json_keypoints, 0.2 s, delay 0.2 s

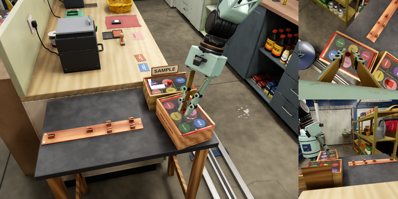R 645 438 117, -20 35 -92, 87 48 -1, 21. Base. Camera 7 737 740, 75 -17 -64, -22 -98 0
{"arm": {"points": [669.0, 395.7, 226.7, 626.9, 427.7, 117.0, 662.7, 447.5, 116.7]}, "base": [0.0, 0.0, 0.000]}

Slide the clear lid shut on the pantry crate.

{"arm": {"points": [677.8, 397.2, 226.7, 639.8, 431.4, 116.9, 668.8, 447.4, 116.8]}, "base": [0.1, 0.0, 0.000]}
